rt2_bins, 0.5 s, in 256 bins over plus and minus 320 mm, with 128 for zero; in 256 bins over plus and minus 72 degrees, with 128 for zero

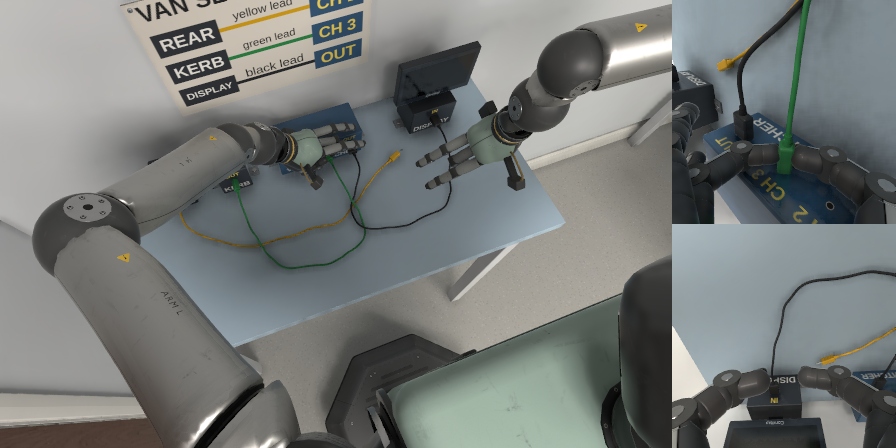R 461 -203 147, 26 0 -96, -2 100 -1, 21, tips 0 -20 129, 23 102 129, 0 18 131, -23 102 129. L 631 30 41, 14 -65 -74, 0 75 -66, 6, tips 0 14 128, 23 -78 145, 0 -10 131, -23 -77 145. Base. Camera 138 181 824, 39 -12 -91, -35 -94 -3

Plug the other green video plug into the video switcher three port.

0 128 128 128 128 128 128 213 128 128 128 128 128 128 128 128 128 128 128 128 124 128 127 128 128 128 255 128 133 132 128 128 128 128 121 135 128 128 128 128 128 128
